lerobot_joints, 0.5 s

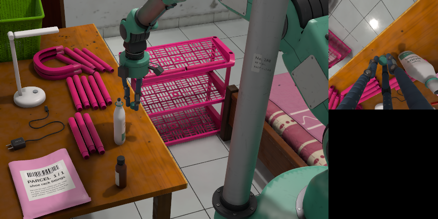R joints -54 58 25 52 0 44 -85, 565 729 94, 0 1 -100, -67 -75 -1, 28. Torso joints 167. Camera -724 90 1131, 75 30 -59, 40 -91 4
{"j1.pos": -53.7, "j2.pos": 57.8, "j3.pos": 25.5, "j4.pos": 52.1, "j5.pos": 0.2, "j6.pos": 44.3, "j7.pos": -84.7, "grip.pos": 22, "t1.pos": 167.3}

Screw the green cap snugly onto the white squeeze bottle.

{"j1.pos": -55.7, "j2.pos": 47.7, "j3.pos": 25.9, "j4.pos": 58.7, "j5.pos": -0.1, "j6.pos": 47.8, "j7.pos": -120.9, "grip.pos": 14, "t1.pos": 167.3}
